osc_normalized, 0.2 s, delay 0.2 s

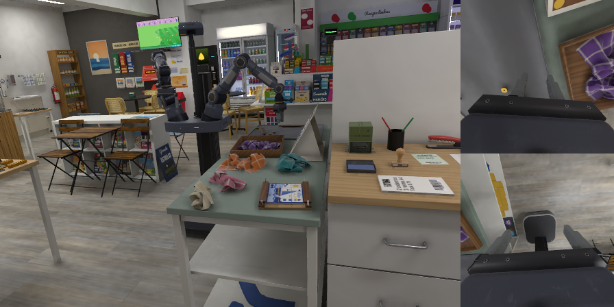R 445 5 306, 0 0 -100, 0 -100 0, 110. L 109 673 131, 0 0 -100, 94 -35 0, 40. Base. Camera 2305 1038 576, -91 -31 -28, -30 95 -8

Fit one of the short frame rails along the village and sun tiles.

[0.000, 0.000, 0.000, 0.000, 0.000, 0.000, -1.00, -0.002, -0.001, 0.001, 0.000, 0.000, 0.000, 0.28, -0.058, 0.014, -0.006]
